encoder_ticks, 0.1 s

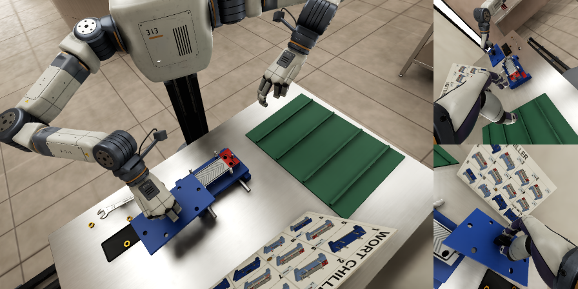R joints 73 46 -75 106 58 -65 37, 585 -140 149, 0 0 -100, 91 42 0, 11, tips 15 34 124, 23 60 125, 6 60 126, -10 43 56, -22 41 51. L joints 106 83 -94 129 113 -64 -25, 389 243 252, 0 0 -100, -37 93 0, 70, tips 15 -5 125, 24 -89 125, 6 -89 125, -10 -40 66, -22 -40 59. Torso joints 745. Base. Camera 847 -24 745, -57 9 -82, 29 95 -10
2877,2576,1194,3258,2706,1314,2471,11,15,34,124,23,60,125,6,60,126,-10,43,56,-22,41,51,3256,2993,973,3511,3339,1324,1766,70,15,-5,125,24,-89,125,6,-89,125,-10,-40,66,-22,-40,59,745,0,0,2048

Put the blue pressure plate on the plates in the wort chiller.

2872,2532,1188,3332,2640,1244,2592,0,17,57,115,22,49,121,5,47,120,-10,43,56,-21,41,51,3256,2995,973,3513,3339,1325,1765,70,15,-5,125,24,-90,125,6,-90,125,-10,-40,66,-22,-40,59,746,0,0,2048
